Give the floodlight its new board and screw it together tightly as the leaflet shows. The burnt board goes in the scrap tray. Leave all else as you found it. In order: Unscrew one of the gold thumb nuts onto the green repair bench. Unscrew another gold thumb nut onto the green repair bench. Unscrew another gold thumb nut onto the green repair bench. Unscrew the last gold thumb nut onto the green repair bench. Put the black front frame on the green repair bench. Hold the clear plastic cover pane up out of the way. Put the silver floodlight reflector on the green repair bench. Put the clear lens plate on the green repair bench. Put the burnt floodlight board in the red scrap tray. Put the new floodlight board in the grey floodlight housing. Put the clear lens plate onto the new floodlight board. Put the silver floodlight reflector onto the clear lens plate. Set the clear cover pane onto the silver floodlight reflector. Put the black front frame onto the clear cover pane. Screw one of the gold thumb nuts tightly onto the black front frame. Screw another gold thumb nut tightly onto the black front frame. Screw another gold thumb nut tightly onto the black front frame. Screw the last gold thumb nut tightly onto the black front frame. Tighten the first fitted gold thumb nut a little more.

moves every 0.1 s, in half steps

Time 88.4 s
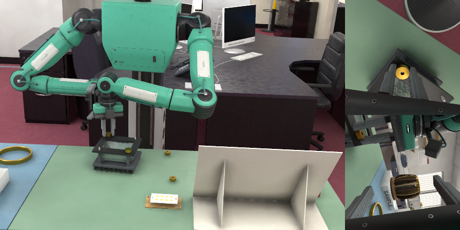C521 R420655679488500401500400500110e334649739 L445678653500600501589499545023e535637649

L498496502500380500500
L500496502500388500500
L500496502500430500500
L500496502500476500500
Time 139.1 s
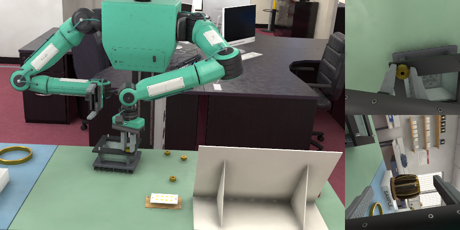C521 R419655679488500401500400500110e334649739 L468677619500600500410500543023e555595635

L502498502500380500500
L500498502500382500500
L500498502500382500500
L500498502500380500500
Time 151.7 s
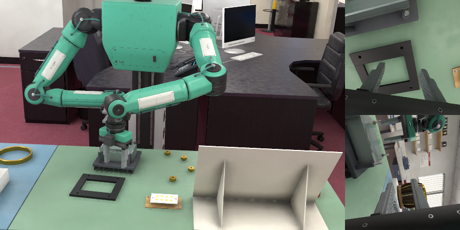C521 R439667670488500401500400500030e354664731 L459679599500600500584500446075e542609636

R574540468e573536472 L481434571500556500536
R576540468e573532472 L478440580500558500500
R573540470e571528474 L477444582502558498500
R557530476 L477446582502556500500
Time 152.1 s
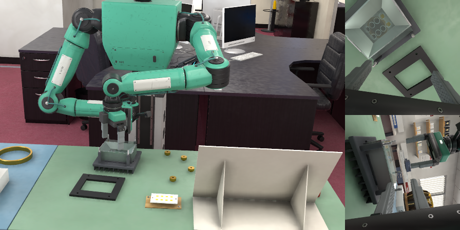C521 R455676662487500401500400500030e370671726 L454666615500600500553500415110e543602634

R538520483 L477448582502556500500
R519510493 L477448584502558500500
R504502499 L476450580500558500500
L480460563500558500500
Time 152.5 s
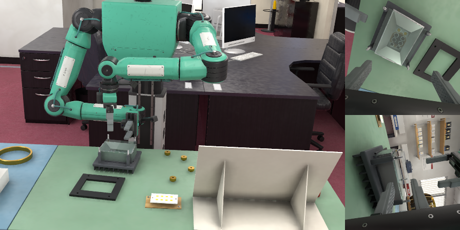C521 R460679660488500401500400500030e375673724 L449655632500600500513500401110e540596633

L488472542500552500500
L495486523502532500500
hold
hold
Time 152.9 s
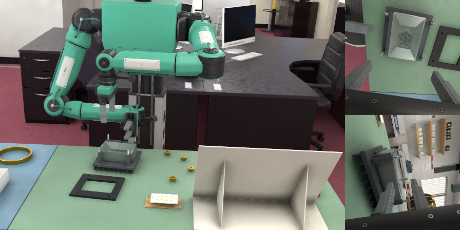C521 R460679660488500401500400500030e375673724 L447652637500600500488500401110e538594632

R499508494 L500498502500500500500
R496518482498502500500
R494516473
R495508466
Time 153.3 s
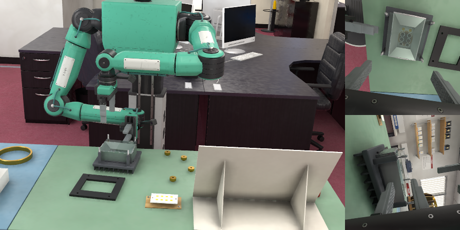C521 R459681656487499401500400501030e376672723 L447651637500600500487500401110e538594632

R495504464
R496500468e499492476
R499498474
R500498482
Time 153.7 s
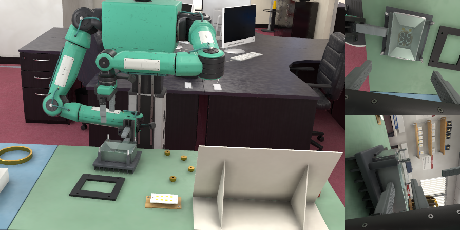C521 R458682649487499401500400501030e375671719 L447651637500600500488500401110e538594632

R499500492
hold
hold
R500498502500500500470
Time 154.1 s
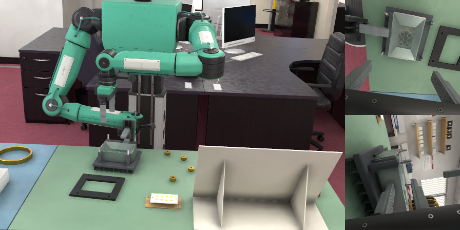C521 R458682648487500401500400500030e375671719 L447651637500600500488500401110e538594632

hold
hold
hold
hold
hold
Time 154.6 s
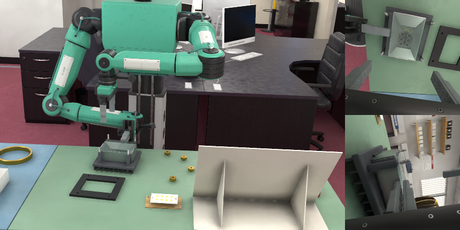C521 R458682647487499401500400501004e375671719 L447652637500600500488500401110e538594632

R500478502
R500452502
R498426502
R495416505e490492483
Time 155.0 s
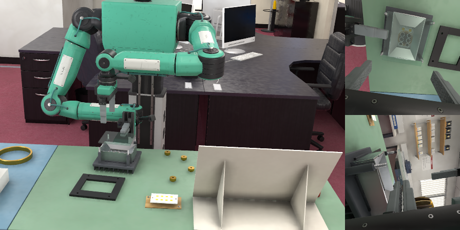C521 R458673648487500401500400500004e374670718 L447652637500600500488500401110e538594632

R481428521e477490491 Le500494498
R465448537e461488511
R446472552e443484530
R434492563e431478544
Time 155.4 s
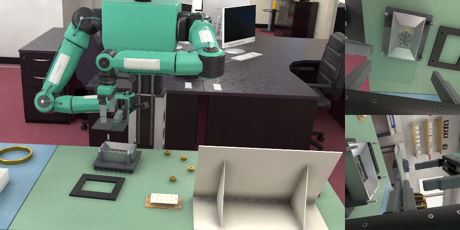C521 R449661656487500401500400500004e366668720 L447651637500600500488500401110e538593632

R430510568e426474550
R430516566500500500500e426470550
R432518566e428464552
R432518566e432460552
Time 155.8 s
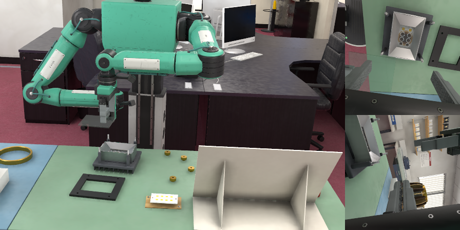C521 R433665670488501401500400499004e350661731 L447651637500600500488500401110e538593632

R434520565e434456549
R436520563e439456544
R450514549
R466508535500500502500
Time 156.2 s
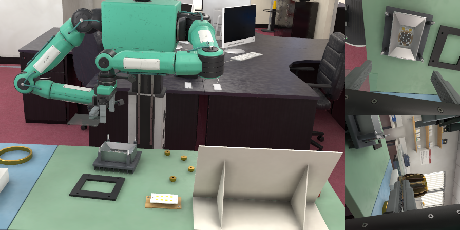C521 R421669682488501401500400499004e338652741 L447652637500600500488500401110e538593632

R484502518
hold
R502498502498500500500
hold
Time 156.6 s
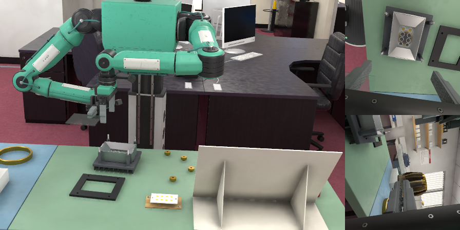C521 R419669683488500401500400500004e336650743 L447652637500600500488500401110e538593632

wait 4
R504498499
hold
hold
hold
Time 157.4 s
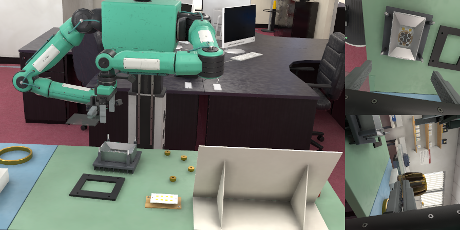C521 R419669683488500401500400500004e336650742 L447652637500600500488500401110e538593632

L518516500
L536536495
L544554494
L542566494
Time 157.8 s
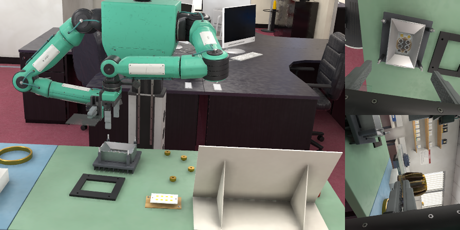C521 R419669683488500401500400500004e336650742 L452659636500600500488500401110e544597633

L530576496
L518582498
L508582501498500500500
L504578501
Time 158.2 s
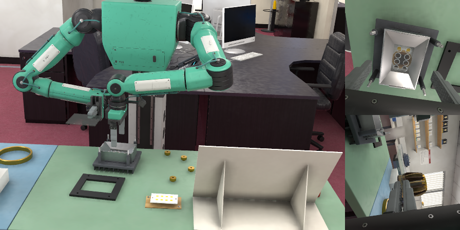C521 R419669683488500401500400500004e336650742 L457676635501600500488500401110e547606636

L503560504
L503540504
L500518502
hold
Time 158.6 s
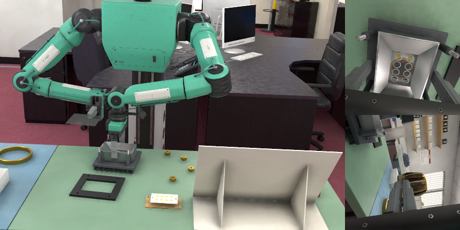C521 R419669683488500401500400500004e336650742 L457686636501600500488500401110e546611637

hold
L502498502500500502460
L502498502500500502460
L502498502500500500460
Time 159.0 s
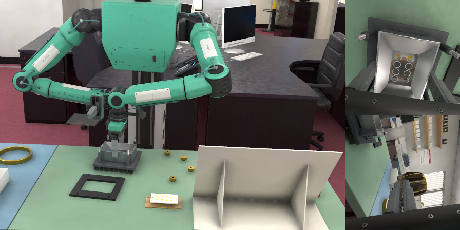C521 R419669683488500401500400500004e336650742 L457686636500600500488500401090e546611637

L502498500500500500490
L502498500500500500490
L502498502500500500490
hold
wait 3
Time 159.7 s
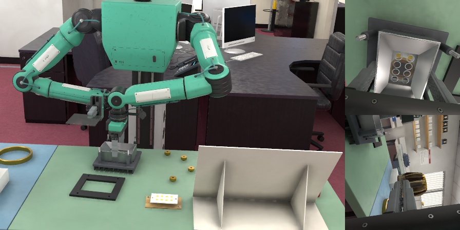C521 R419669683488500401500400500004e336650742 L457686636500600500488500401089e546611637

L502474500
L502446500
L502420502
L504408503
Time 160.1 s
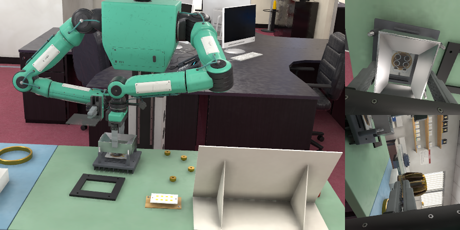C521 R419669683488500401500400500004e336650742 L457674635500600500488500401090e547606636

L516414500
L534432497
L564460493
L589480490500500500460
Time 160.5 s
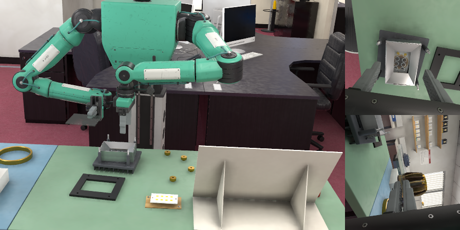C521 R419669683488500401500400500004e336650742 L467661634500600500488500401076e556598636

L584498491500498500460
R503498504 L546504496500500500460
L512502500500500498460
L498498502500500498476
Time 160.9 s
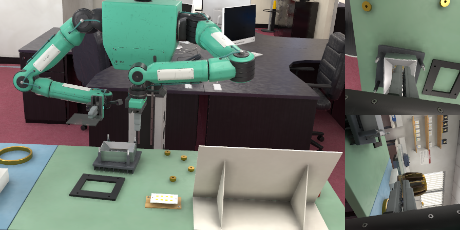C521 R420669683488500401501400500004e336650743 L475662633500600500488500401000e566597639

hold
hold
hold
L480504505500496500540
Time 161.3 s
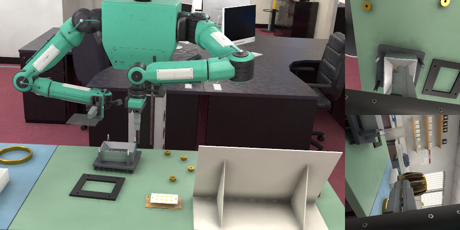C521 R420669683488500401501400500004e336650743 L475662633500600500488500401000e566597639

L452510506500494500540
L426516508500492500540
L416520507500492500540
L428516508500492500540
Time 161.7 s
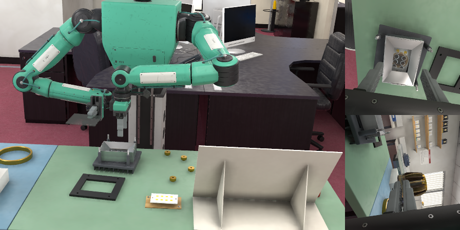C521 R419669683488500401500400500004e336650743 L459666634501600500494500400080e552601635

L451510509500492502540
L476504505498496502521
hold
hold
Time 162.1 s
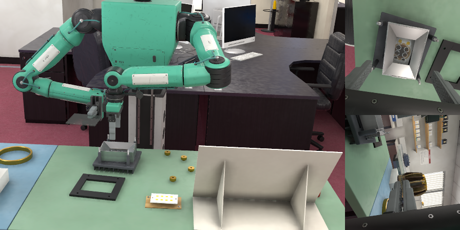C521 R419669683488500401500400500004e336650743 L454667635500600500497500400110e545603635

hold
L510520501
L516544500
L518564500
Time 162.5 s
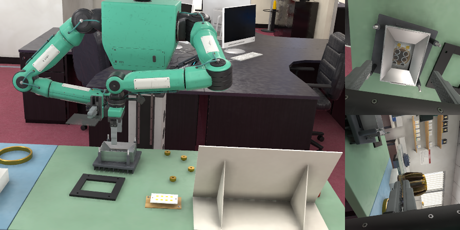C521 R419669683488500401500400500004e336650743 L456673634500600500497500400110e547605635

L512570500
L506558501
L502538502
L503518504
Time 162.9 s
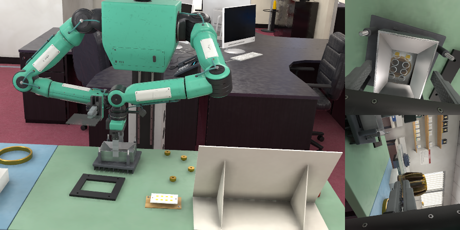C521 R419669683488500401500400500004e336650743 L457685634500600500496500400110e547611637

hold
L502498502
L502498500500500500460
L502498500500500500460
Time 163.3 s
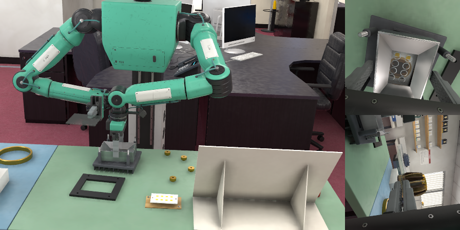C521 R419669683488500401500400500004e336650743 L457685634500600500496500400095e547612637

L500498502500500500460
L500498502500500500460
L502498502500500500490
L502498502500500500490
L502498502500500500490
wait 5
L502470502
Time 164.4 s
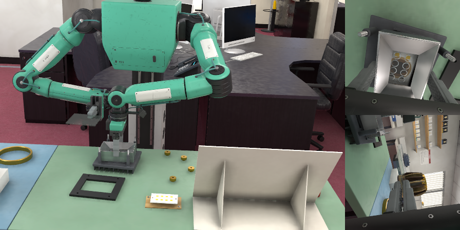C521 R419669683488500401500400500004e336650743 L457685634500600500496500400089e547612637

L502438502
L502412502
L510404503
L534418499
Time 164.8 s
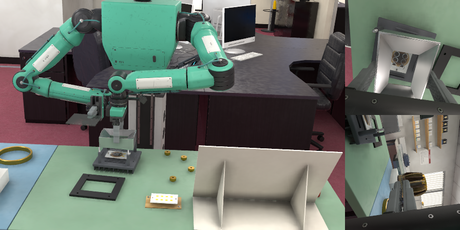C521 R419669683488500401500400500004e336650743 L457671634500600500496500400089e549603635

L562444496500502500500
L588474492500504500500
L604498490500504500500e598484527
L610514489500504500500e600490535
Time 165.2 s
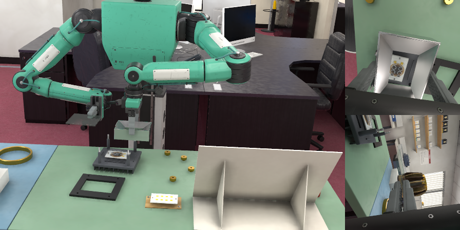C521 R419669683488500401500400500004e336650743 L475662633500600500494500400089e566598639

L606522492500504500500e596496542
L592532494
L572542494500504500500
L550570497
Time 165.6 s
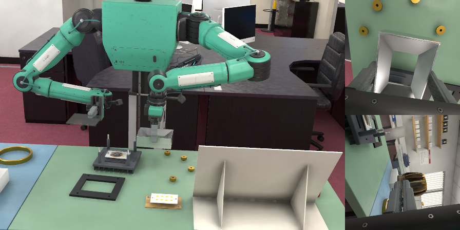C521 R420669683488500401501400500004e336650743 L495669631499600500491500400089e584599648

L534592497500504500500
L524596499
L520586499500502500500
L512560502
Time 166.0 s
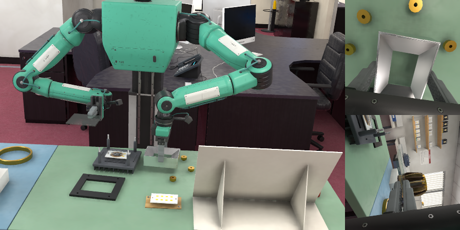C521 R419669683488500401501400500004e336650743 L501689631500600500489500401089e586607652

L506536503498502500500
L500514502
hold
hold
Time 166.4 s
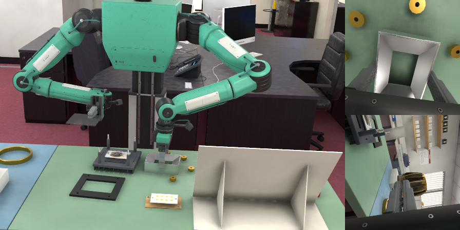C521 R419669683488500401501400500004e336650742 L501694631500600500488500401089e586610652

hold
L502500502500500500521
hold
hold
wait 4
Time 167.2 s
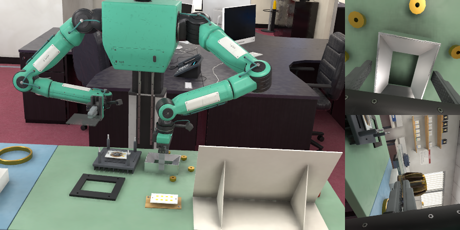C521 R420669683488500401501400500004e336650743 L502694631500600500488500401110e586610653

hold
L498498500
hold
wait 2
L498472502
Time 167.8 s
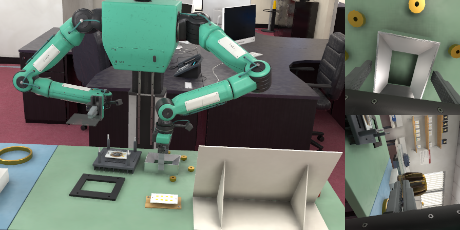C521 R419669683488500401501400500004e336650743 L501694631500600500488500401110e586610652

L492446503500500500462e499472490
L469438506
L441442510
L417444513
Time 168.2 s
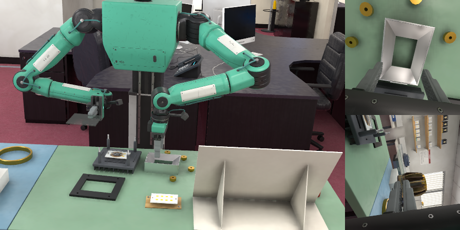C521 R420669683488500401501400500004e336650743 L494682631500600500488500401072e582605648

L407448513
L399458514
L399472516
L395482518
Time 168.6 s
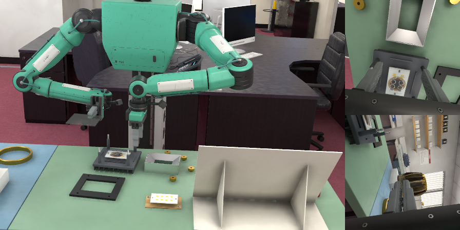C521 R419669683488500401500400500004e336650743 L473673634500600500488500401072e564605640

L397488516e398502473
L417492513
L441494510498500500500
L471496506
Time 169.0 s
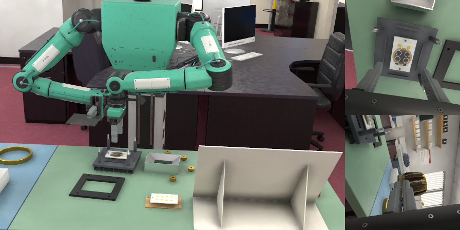C521 R419669683488500401500400500004e336650743 L455672636500600500488500401072e546605635

L492496503
hold
hold
hold
